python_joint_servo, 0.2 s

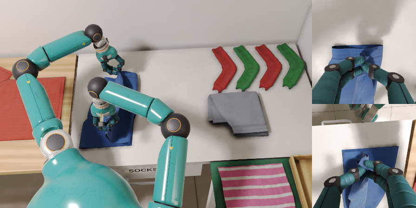R joints 151 9 -74 80 112 -92 -28, 317 214 122, 1 -1 -100, -69 73 -1, 0, tips 0 -5 142, 12 7 145, -12 8 146. L joints 128 101 -88 91 -68 77 -29, 566 409 86, 21 -21 -95, 65 -70 30, 0, tips 0 4 142, 12 -7 144, -12 -8 145. Torso joints 266. Base. Camera -172 -493 1377, 44 40 -80, 65 -76 -2
right.servo_j([2.641, 0.160, -1.289, 1.404, 1.955, -1.599, -0.496])
right.gripper.move(0.000)
right.move_thumb(0.000, -0.005, 0.142)
right.move_index(0.012, 0.007, 0.145)
right.move_middle(-0.012, 0.008, 0.146)
left.servo_j([2.231, 1.763, -1.531, 1.590, -1.179, 1.341, -0.515])
left.gripper.move(0.000)
left.move_thumb(0.000, 0.004, 0.142)
left.move_index(0.012, -0.007, 0.144)
left.move_middle(-0.012, -0.008, 0.145)
torso.move(0.266)
base.move(0.000, 0.000, 0.000)

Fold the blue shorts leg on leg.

right.servo_j([2.627, 0.129, -1.300, 1.407, 1.936, -1.575, -0.473])
right.gripper.move(0.001)
right.move_thumb(0.000, 0.011, 0.134)
right.move_index(0.012, -0.007, 0.138)
right.move_middle(-0.012, -0.007, 0.138)
left.servo_j([2.202, 1.805, -1.537, 1.626, -1.168, 1.287, -0.539])
left.move_thumb(0.000, -0.009, 0.133)
left.move_index(0.012, 0.006, 0.138)
left.move_middle(-0.012, 0.005, 0.138)
